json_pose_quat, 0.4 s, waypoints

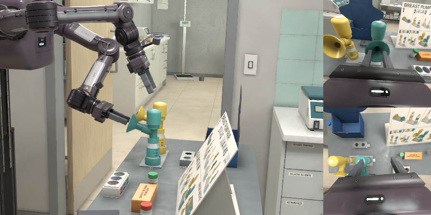R 613 -168 1183, 44 4 -90, 10 -99 0, 80. L 497 -84 1033, 94 2 -34, 2 -100 0, 30. Base. Camera 920 -1736 1471, -16 96 -22, 98 17 3
{"right": {"position": [0.613, -0.168, 1.183], "rotation": [0.011, -0.973, -0.049, -0.225], "gripper": 0.080}, "left": {"position": [0.497, -0.084, 1.033], "rotation": [0.005, -0.820, -0.010, -0.573], "gripper": 0.030}, "base": [0.000, 0.000, 0.000]}

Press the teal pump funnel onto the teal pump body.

{"left": {"position": [0.517, -0.084, 1.030], "rotation": [0.006, -0.826, -0.005, -0.564]}, "base": [0.000, 0.000, 0.001]}
